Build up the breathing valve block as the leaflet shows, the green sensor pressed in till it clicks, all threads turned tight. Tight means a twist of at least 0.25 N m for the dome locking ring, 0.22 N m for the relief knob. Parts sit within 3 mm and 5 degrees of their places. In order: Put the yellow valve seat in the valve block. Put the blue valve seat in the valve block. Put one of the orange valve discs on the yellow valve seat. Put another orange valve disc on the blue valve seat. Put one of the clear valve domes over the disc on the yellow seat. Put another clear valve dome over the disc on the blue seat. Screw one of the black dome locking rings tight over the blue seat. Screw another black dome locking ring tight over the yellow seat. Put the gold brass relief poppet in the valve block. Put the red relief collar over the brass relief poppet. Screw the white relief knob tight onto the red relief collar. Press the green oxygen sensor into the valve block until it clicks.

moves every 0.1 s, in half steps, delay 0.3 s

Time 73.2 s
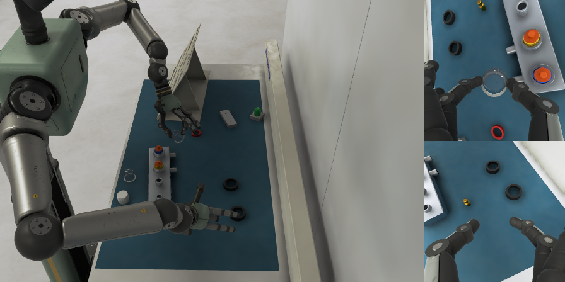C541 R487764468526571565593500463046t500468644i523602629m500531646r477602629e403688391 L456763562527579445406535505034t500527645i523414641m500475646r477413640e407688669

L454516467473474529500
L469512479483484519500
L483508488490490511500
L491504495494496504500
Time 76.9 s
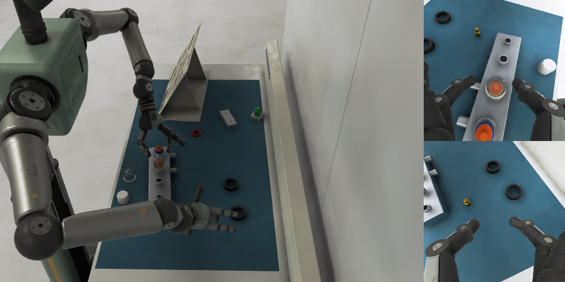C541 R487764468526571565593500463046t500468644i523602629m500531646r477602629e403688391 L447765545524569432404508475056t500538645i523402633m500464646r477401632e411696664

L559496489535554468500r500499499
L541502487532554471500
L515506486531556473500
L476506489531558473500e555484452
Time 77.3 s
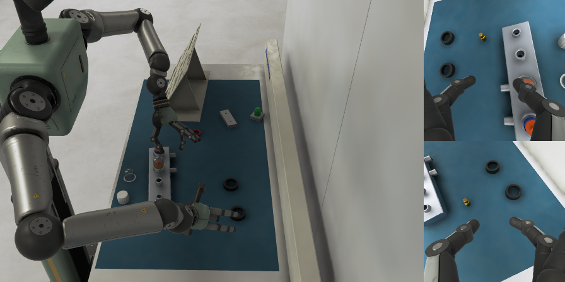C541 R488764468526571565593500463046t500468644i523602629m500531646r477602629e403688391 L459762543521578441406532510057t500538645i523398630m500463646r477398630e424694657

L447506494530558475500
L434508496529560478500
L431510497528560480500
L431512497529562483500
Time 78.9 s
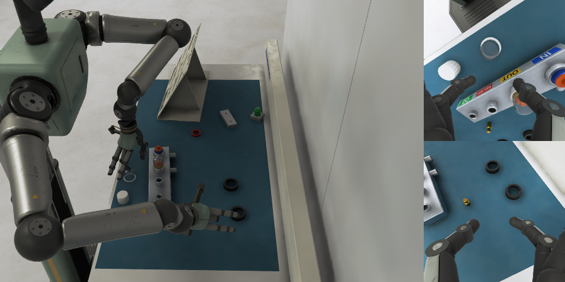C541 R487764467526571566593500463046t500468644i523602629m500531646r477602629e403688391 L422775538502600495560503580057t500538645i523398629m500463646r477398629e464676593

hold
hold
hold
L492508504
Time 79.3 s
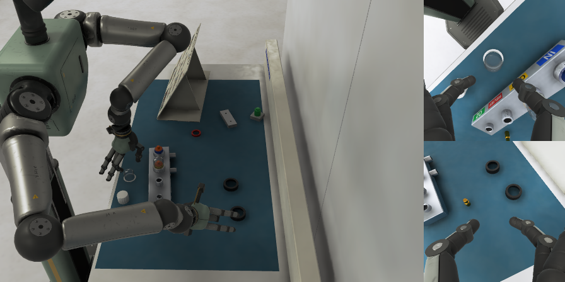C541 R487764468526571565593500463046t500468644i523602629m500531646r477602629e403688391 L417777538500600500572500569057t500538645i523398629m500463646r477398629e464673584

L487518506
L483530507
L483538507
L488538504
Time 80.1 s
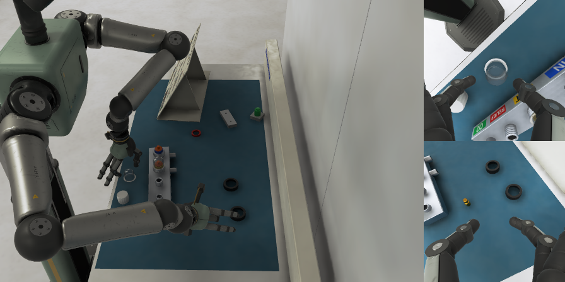C541 R487764468526571565593500463046t500468644i523602629m500531646r477602629e403688391 L414785539500600500572500569057t500538645i523398629m500463646r477398629e463681583

hold
hold
hold
Lt500497500m500503500
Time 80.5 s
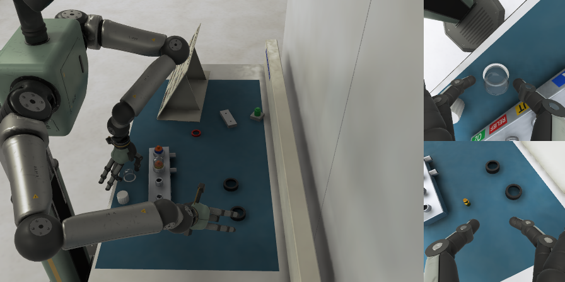C541 R487764468526571565593500463046t500468644i523602629m500531646r477602629e403688391 L414790539500600500572500569057t500538645i523398629m500463646r477398629e462685583

Lt500493500m500507500
Lt500490500m500510500
Lt500488500m500511500
Lt500497499i500501501m500505499r500501502
Lt500499500i500499500m500501500r500499500
Lt500498500m500503500r500501501
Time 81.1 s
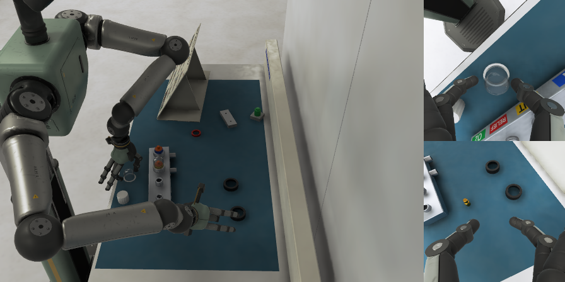C541 R487764468526571565593500463046t500468644i523602629m500531646r477602629e403688391 L414790539500600500572500569047t500533645i523398629m500469647r477398629e462685583

Lt500495499i500503503m500507499r500503502
L497494501i500506505r500505505
L499482502t500495499i500506505r500506505
L499460502500506500500i500504503m500506498r500506505
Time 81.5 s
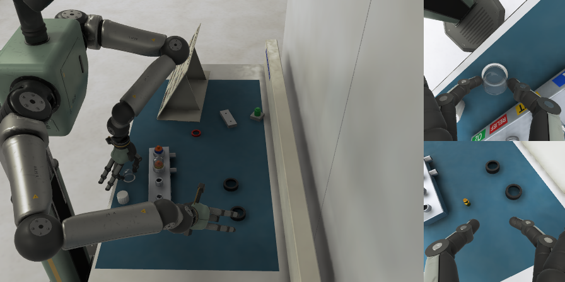C541 R487764468526571565593500463046t500468644i523602629m500531646r477602629e403688391 L414790539500600500572500569037t500529645i523397629m500474646r477398629e462685583

L499434502500512500500i500502501r500506505e510442497
L504416506500518500500r500505504e508424503
Re504500501 L511404510500524500500e506410519
L528412523500528500500i500497498r500500499
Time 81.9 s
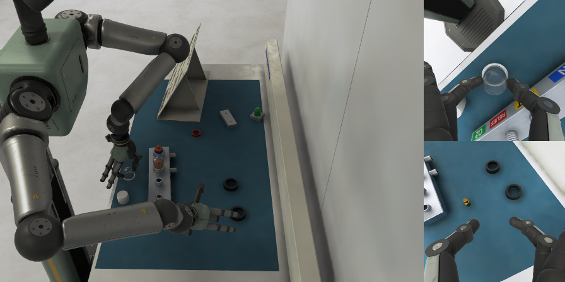C541 R487764468526571565593500463046t500468644i523602629m500531646r477602629e403688391 L414786539500600500573500568035t500528645i523406636m500475646r477404635e463682583

L549436536500530500500
L568462547499530502500
L582484557501530503500
L580504556502528501500
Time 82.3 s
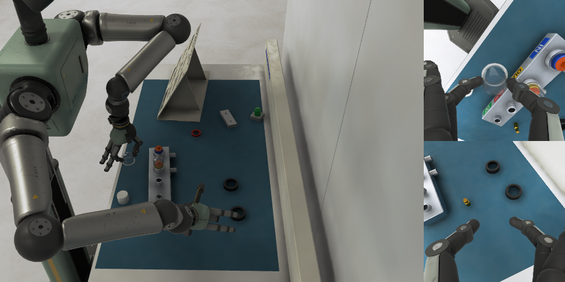C541 R487764467526571566593500463046t500468644i523602629m500531646r477602629e403688391 L419766542500600500585500552035t500528645i523409639m500475646r477409639e464661593

L570520548500526500500
L555524536501522498500
L534520525501514498500
L516512514
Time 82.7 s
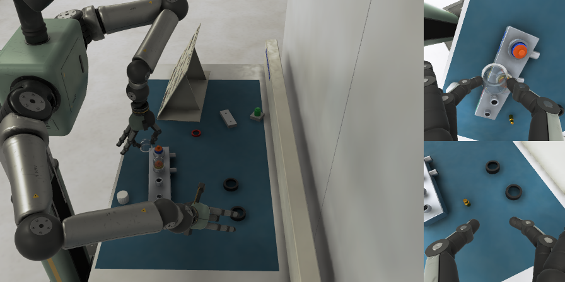C541 R487764468526571565593500463046t500468644i523602629m500531646r477602629e403688391 L434763552499600500594501535035t500528645i523407637m500475646r477411640e461658611

L504504508500502500500
L499500504
hold
hold
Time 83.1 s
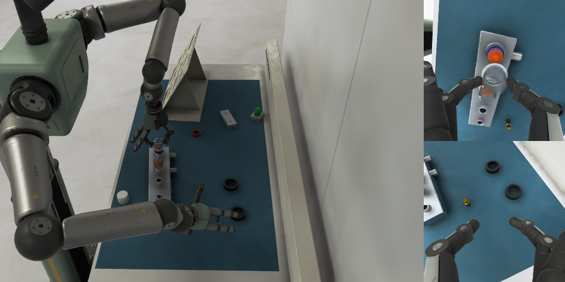C541 R487764468526571565593500463046t500468644i523602629m500531646r477602629e402688391 L443767558500600500597500524035t500528645i523407637m500475646r477411640e458660619

L493506514e497500509
L488514528e493504521
L489516532
L491514525
L493512514
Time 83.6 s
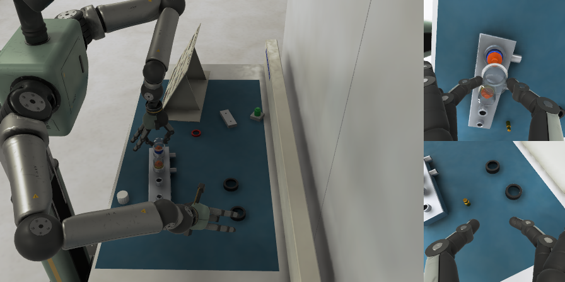C541 R487764468526571566593500463046t500468644i523602629m500531646r477602629e403688391 L443769560500600500597500524035t500528645i523407637m500475646r477411640e458660620

L496510505
L497512501
L497516501
L499518502
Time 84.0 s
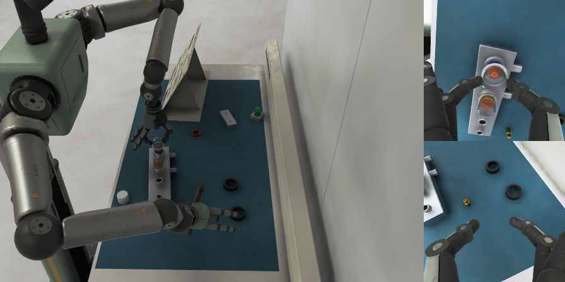C541 R487764468526571565593500463046t500468644i523602629m500531646r477602629e403688391 L441772564500600500597500524035t500528645i523407637m500475646r477411640e456662624

L497516503
L497512503
L497508501
hold
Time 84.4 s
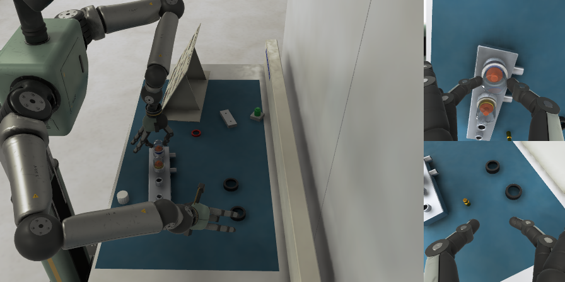C541 R487764468526571566593500463046t500468644i523602629m500531646r477602629e403688391 L442775564500600500597500524035t500528645i523407637m500475646r477411640e457665624

hold
L499500502
hold
Lt500497499m500505499r500496497
Lt500499500m500502500r500499499
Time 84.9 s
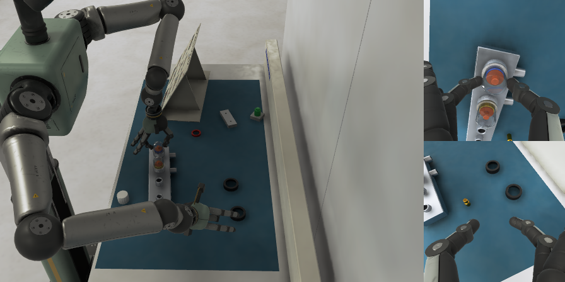C541 R487764468526571565593500463046t500468644i523602629m500531646r477602629e403688391 L441777564500600500597500524035t500528645i523407637m500475646r477411640e457667624

L497496501t500501500m500499500r500499500
hold
Lt500501500m500499500
Lt500501500m500499500r500499500
L497498503t500503500m500497500
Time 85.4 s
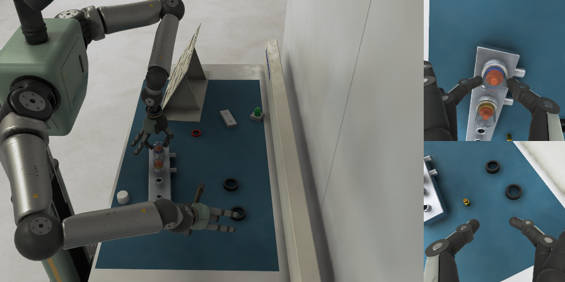C541 R487764468526571565593500463046t500468644i523602629m500531646r477602629e403688391 L441777564500600500597500524036t500528645i523407637m500474647r477413641e457666624

L497486503t500507500i500497498m500493500r500496497
L499472502t500507500i500494495m500493500r500494495
L499466502i500495496r500494496
L497470501r500489491
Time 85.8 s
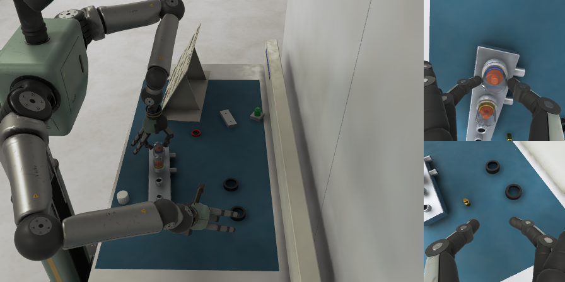C541 R487764468526571565593500463046t500468644i523602629m500531646r477602629e403688391 L441777564500600500597500524039t500530645i523407637m500472647r477411640e457666624

L497482501i500496497r500490492
Li500496496m500499500r500494495
Li500496496r500495496
hold
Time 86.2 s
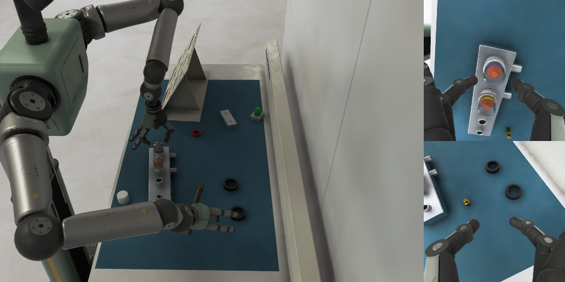C541 R487764468526571566593500463046t500468644i523602629m500531646r477602629e403688391 L441771564500600500597500524052t500536645i523403634m500466646r477407637e456662625

Lr500493494
Lt500506502i500503502m500494501r500499498
Lt500519504i500512509m500483503r500510507
Lt500528503i500521514m500469502r500521513
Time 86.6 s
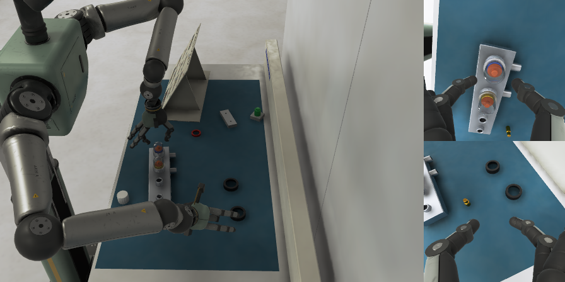C541 R487764468526571565593500463046t500468644i523602629m500531646r477602629e403688391 L441770564500600500597500524053t500536645i523399630m500465646r477402633e456661625

Lt500530499i500523514m500469499r500523513
Li500517509r500517509
Lt500515496m500489497
hold
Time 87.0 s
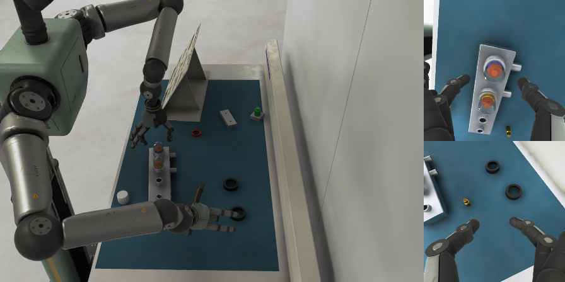C541 R487764468526571565593500463046t500468644i523602629m500531646r477602629e403688391 L441770564500600500597500524086t500552648i523409638m500448650r477409638e456661625

hold
R489500507500498500500t500497500m500502500 L502488501t500498499i500502500m500501500r500502500
R479502516500496500500t500494500m500506500 L510478497t500492500i500506500m500505500r500505500
R462506529500492500500t500491500m500509500 L533472486500490500500t500488500i500508500m500509500r500508500e501476492
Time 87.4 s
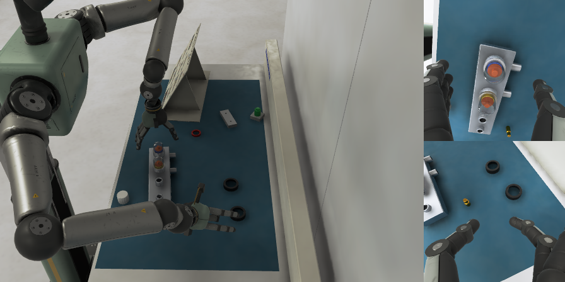C541 R487764468526571565593500463046t500468644i523602629m500531646r477602629e403688391 L441770564500600500597500524126t500573646i523425646m500427647r477426646e456661625

R448510539498488499500t500489500m500511500 L556474473500478500500t500489500i500510500m500510500r500510500e505476479
R436514547498484499500t500488500m500512500 L572482464500470500500t500492500i500510500m500510500r500510500e510484472
R430518554499480502500t500487500m500512500 L582490459499466497500t500494500i500510500m500510500r500510500
R427522557499480502500t500487500m500512500 L585496458501464498500t500495500i500511500m500511500r500511500
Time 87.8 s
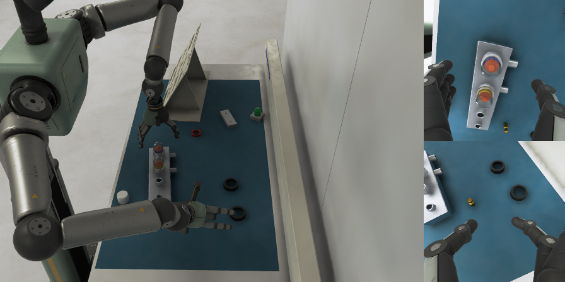C541 R483765471524571566594500466055t500463644i523602629m500536646r477602629e402688391 L445766562500600500596500527117t500567645i523432647m500432647r477431647e456658624

R427526557500480500500t500487500m500511500 L584500460500464500500t500495500i500511500m500511500r500511500
R427528557501480498500m500508500 L587504459498466499500t500495500i500511500m500510500r500511500
R430530554500480500500 L582508461499466497500t500494500i500504500m500504500r500504500
R436530549502482501500 L582510459501464498500t500492499i500504500m500503500r500504500e516514444
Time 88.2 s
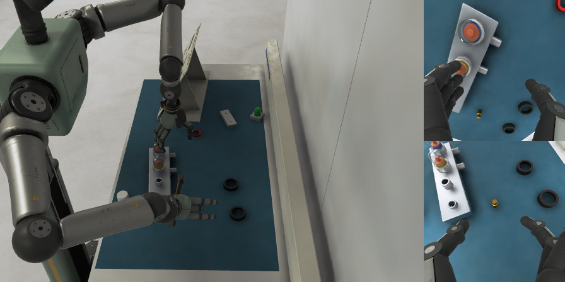C541 R469769482514572568598500479083t500449645i523602629m500550647r477602629e401690391 L462764554500600501587500549095t500558646i523444647m500445647r477444647e459657617

R445530540502486501500 L582514461501466498500t500502500i500501500m500501500r500501500e514514437
R463522527502490501500 L582522461501466498500t500499500i500504500m500504500r500504500
R477514517500494500500 L580528460499466497500i500501500m500501500r500501500
R490504509 L577536462499466497500t500495500
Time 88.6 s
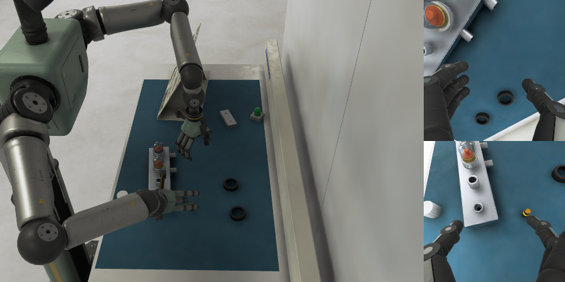C541 R454776493504571570600500493099t500441645i523602629m500558647r477602629e402694393 L481765544500600500570500571081t500552646i523453647m500453647r477453647e462660606

R494500504500498500500 L573542467499466497500i500501500m500501500r500501500
L566546470501466498500t500494500i500502500m500502500r500502500
L558544474501470498500t500497500i500499500m500500499r500499500
L538532482499480497500i500501500m500501500r500501500
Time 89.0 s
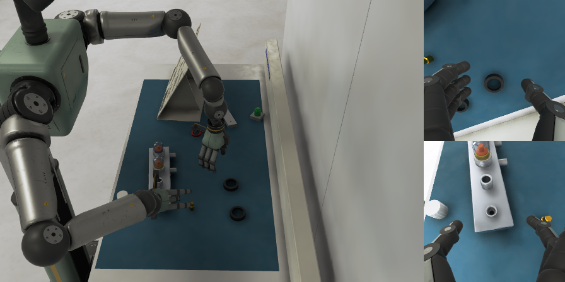C541 R448780497501571571600500498100t500440645i523602629m500558647r477602629e402697394 L499772535500600500550500587078t500551646i523455647m500455647r477455647e464667591

L522518491499488497500i500499500m500499500r500499500
L509508499
hold
R499498504
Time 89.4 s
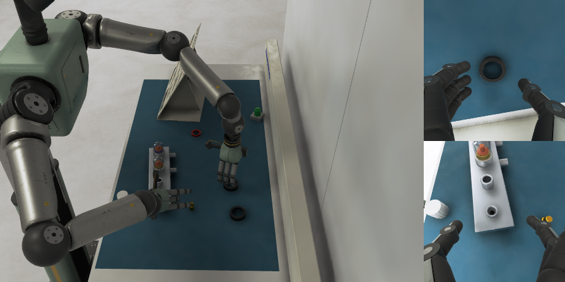C541 R448780497500571571600500499100t500440645i523602629m500558647r477602629e402697394 L512781529499600500531500595073t500547646i523456647m500456646r477456647e462678575

hold
L497498501500498500500
hold
Rt500499500i500499501m500501500r500499501
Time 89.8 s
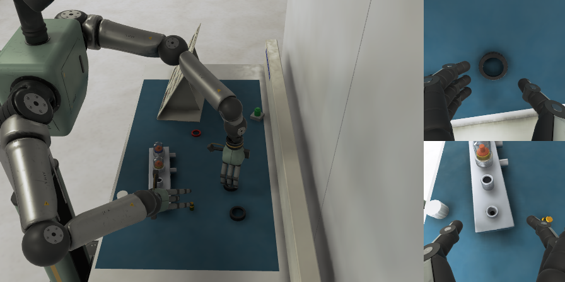C541 R448780497500571571600500499100t500440645i523602629m500558647r477602629e403697394 L514782529500600500529500596074t500547646i523456647m500456647r477455647e462679572

Rt500495501i500492506m500505500r500492506
Rt500489502i500482513m500511501r500482513
Rt500487501i500476515m500513500r500476515
Rt500489499i500479511m500510499r500479511
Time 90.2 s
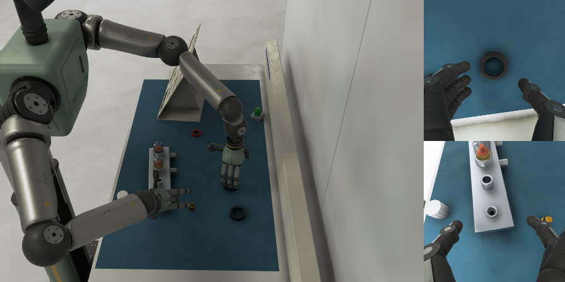C541 R448780497500571571600500499100t500440645i523602629m500558647r477602629e403697394 L514782528500600500528500596074t500547646i523456647m500456647r477455647e462679572

Ri500487506r500487506
hold
Rm500501500
hold
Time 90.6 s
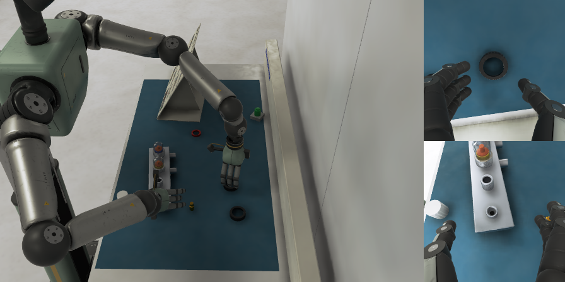C541 R448780497500571571600500499126t500428646i523580644m500572647r477580644e403697394 L514782529500600500528500596074t500547646i523456647m500456647r477455647e462679572

R496502505t500504500i500495500m500495500r500496500 L495504502
R496510511t500508500i500492500m500491500r500493500 L489516502
R496520518t500510500i500490500m500489500r500490500 L487528502
R494530523t500511500i500490500m500490500r500490500 L489536502
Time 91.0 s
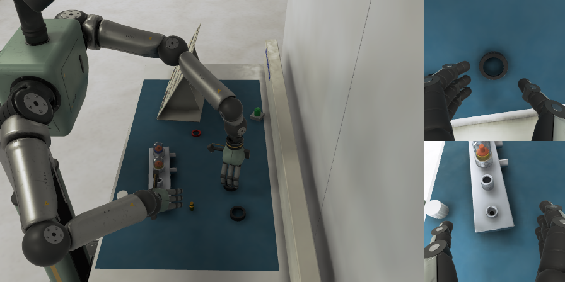C541 R448780497500571571600500499126t500425645i523573646m500572646r477573647e403698394 L514783528500600500528500596074t500547646i523456647m500456647r477455647e461680572

R494534523t500509500i500495500m500495500r500490500 L491536501
R495532515t500507500i500495500m500495500r500496500 L494530500
R495528507i500495500m500496500r500496500 L496518501
R497524503t500501501m500495500r500497500 L495508502
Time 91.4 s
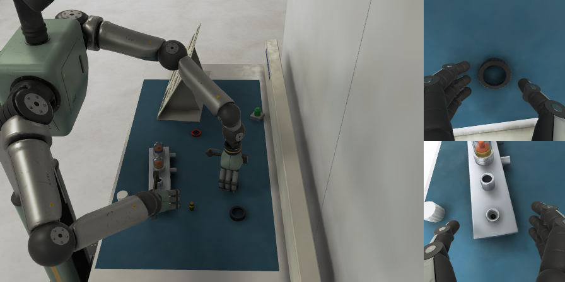C541 R447785501500571571600500499106t500437645i523561647m500560646r477562647e404701396 L512789528500600500528500596074t500547646i523456647m500456647r477455647e461683571

R499516502t500496499i500499500m500499500r500499500
Rt500500499i500499500r500499500 L497498503
Rt500502500i500498500m500499500r500498500
Rt500513501i500492501m500493501r500493501
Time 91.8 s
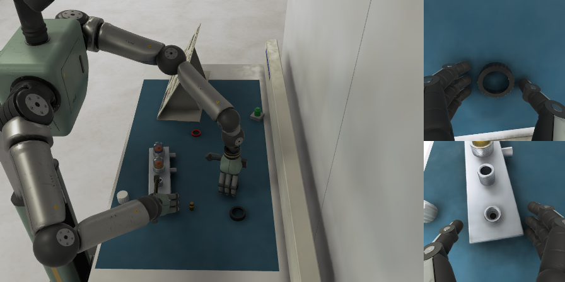C541 R447791502500571571600501499097t500440646i523557646m500556646r477557647e405705399 L512793528500600500528500596074t500547646i523456647m500456647r477455647e460686569

Rt500522501i500488501m500489501r500488501
Rt500500499i500502500m500502500r500501500
Rt500493499
Rt500489498r500507499 L496498505
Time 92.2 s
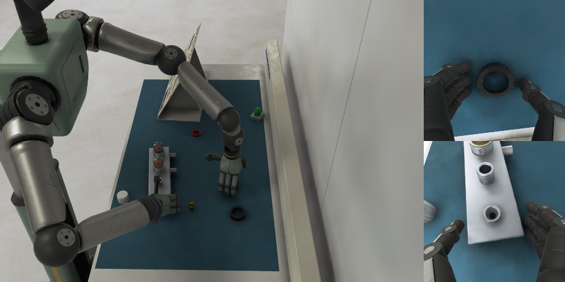C541 R447792502500571571600500499089t500446646i523552647m500552647r477554647e405705399 L512793528500600500528500596074t500547646i523456647m500456647r477455647e460687569

Rt500495499r500505499 L496498505
Rr500504499
hold
Rr500499500
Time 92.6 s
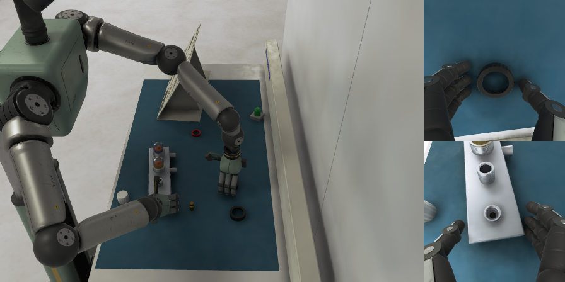C541 R447792502500571571600500499095t500443645i523555647m500555647r477556647e405705399 L512793528500600500528500596074t500547646i523456647m500456647r477455647e460687569

Rt500503500i500499500m500499500r500497500 Li500501500m500502500r500501500
Rt500507500i500495500m500495500r500493501 Lt500496500i500505500m500505500r500505500
Rt500510500i500492500m500492500r500491500 Lt500492500i500508500m500509500r500508500
Rt500509500i500490500m500495500r500494500 Lt500489500i500511500m500510500r500511500
Ri500495500m500495500r500495500 Lt500489500i500512500m500511500r500511500
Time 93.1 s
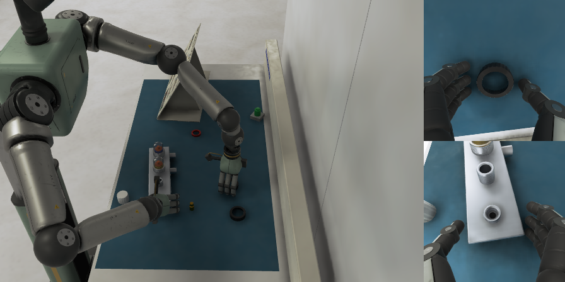C541 R447792502500571571600500499094t500444645i523555647m500555647r477556646e405705399 L512793528500600500528500596073t500547646i523456647m500456647r477456647e460686570

Rt500495500i500496500m500495500r500494500 Lt500489500i500512500m500512500r500512500
Rt500497500i500499500m500499500r500498500 Lt500500499i500505500m500500499r500506500
Rt500502500i500498500m500498500r500497500 Li500505499m500499499r500506499
Rt500508500i500496500m500496500r500495500 Lt500494498i500501499m500504499r500501499
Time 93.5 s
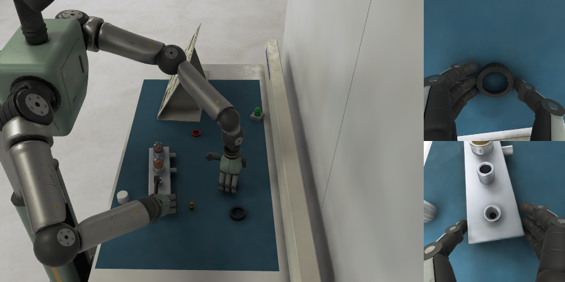C541 R447792502500571571600500499079t500451645i523547647m500548647r477549646e405705399 L512793528500600500528500596053t500537646i523468647m500466647r477468647e460686570

Rt500509500 Lt500489498i500503499m500507499r500502499
Rt500511500i500493500m500492500r500490500 Lt500486498i500504499m500508499r500503499
Ri500494500 Li500505499m500509499r500504499
Rt500511500m500491500r500489500 L497494503t500489498
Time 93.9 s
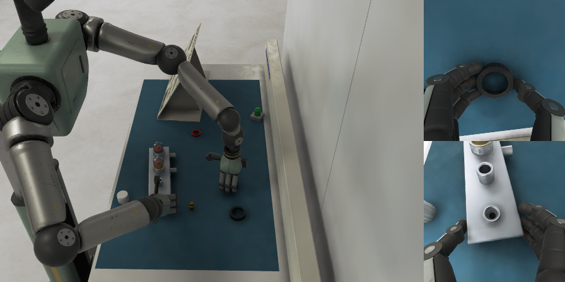C541 R447792502500571571600500499077t500451645i523543647m500546647r477547646e405705399 L512793528500600500528500596052t500536645i523473646m500466646r477473646e460686570

L497486503
Rt500509500i500498500m500493500r500491500 L495472502
Rt500508500i500499500m500494500r500492500 L492448504500492500500
Rt500506500i500501500m500495500r500493500 L491430507500480500500
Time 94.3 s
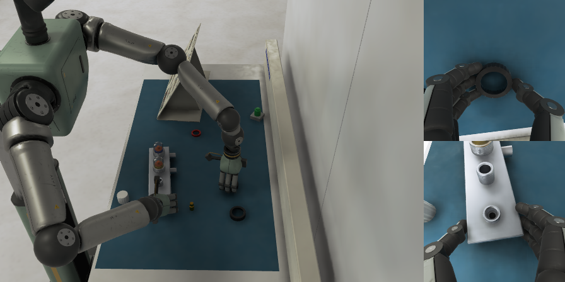C541 R447792502500571571600500499076t500452645i523540647m500545647r477546646e405705399 L512793528500600500528500596051t500534645i523473646m500465647r477474646e460686570

Rt500505500r500494500 L486418510500472500500e513448536
L478416515500468500500
Rr500493500 L465418521500464500500e508446556
L454430528500464500500e503438556
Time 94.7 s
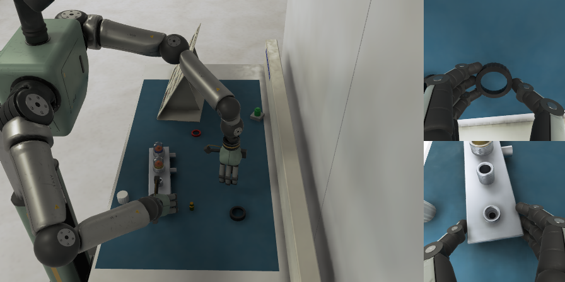C541 R447792502500571571600500499076t500451645i523540647m500545647r477546646e405705399 L511781529500600500518500598051t500534645i523473646m500465647r477474646e462680575

L438448537500464500500e500444566
L427468544500464500500e496466571
L420484546499464502500e492476563
L423494545499466502500e491484556
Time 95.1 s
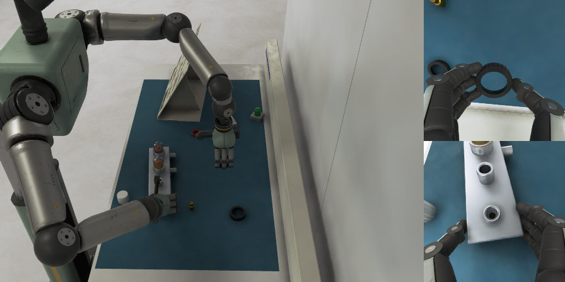C541 R447792502500571571600500499076t500451645i523540647m500545647r477547646e405705399 L503765533501600500492500600051t500534645i523473646m500465647r477474646e464667588

L420500546501466503500e489498560
L420498546500466500500e487504561
Rt500506500i500499500 L420498546500464500500
L420498546500464500500
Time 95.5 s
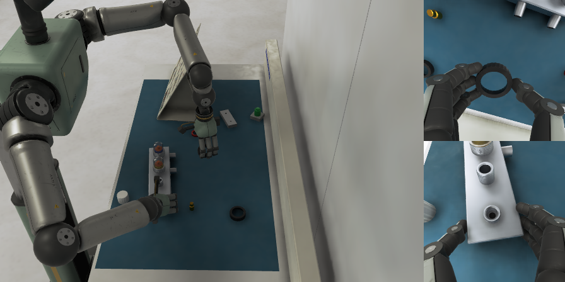C541 R447792502500571571600500499076t500451645i523541647m500545647r477547647e405705399 L486762543500600500466500594051t500534645i523473646m500465647r477474646e462660604

L422500547500466500500
L423502545500466500500e483492541
L423506545499464502500e483484536
L423510545501464503500e484498533
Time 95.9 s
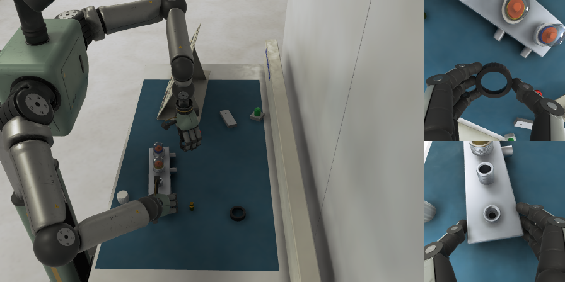C541 R447792502500571571600500499076t500451645i523540647m500545647r477547646e405705399 L469762553501600500443501582051t500534645i523473646m500465647r477474646e459661617

L425516543502466501500e485514535
L433516540500470500500e484518533
L449514529500478500500
L469510516500486500500
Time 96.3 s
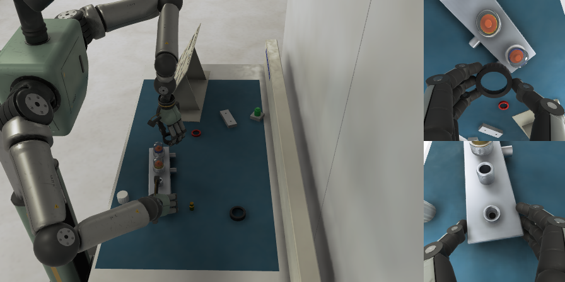C541 R447792502500571571600500499076t500451645i523540647m500545647r477547646e405705399 L452764562500600500423500564051t500534645i523473646m500465647r477474646e455660626

L485504507
hold
hold
hold
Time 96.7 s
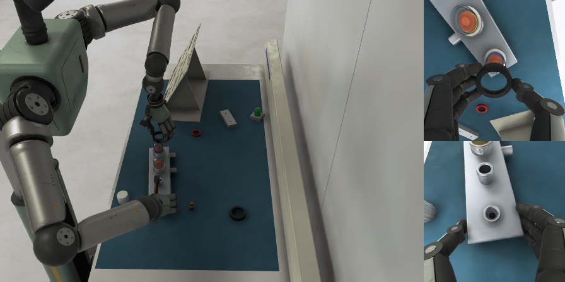C541 R447792502500571571600500499076t500451645i523540647m500545647r477547646e405705399 L443767567500600500414500552051t500534645i523473646m500465647r477474646e453664632

hold
L499500502
hold
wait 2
L494506494
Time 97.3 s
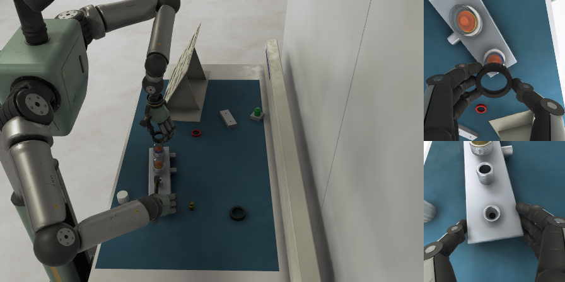C541 R447792502500571571600500499076t500451645i523540647m500545647r477547646e405705399 L443767567500600500415500552051t500534645i523473646m500465647r477474646e453664632

L488514485
L489516483
L491512488
L493510495
L496512499
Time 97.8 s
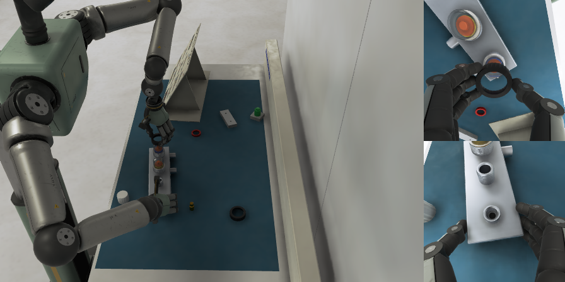C541 R447792502500571571600500499076t500451645i523540647m500545647r477547646e405705399 L442769565500600500415500552051t500534645i523473646m500465647r477474646e454665630

L497518501
L497522501
L497526501
L497528503
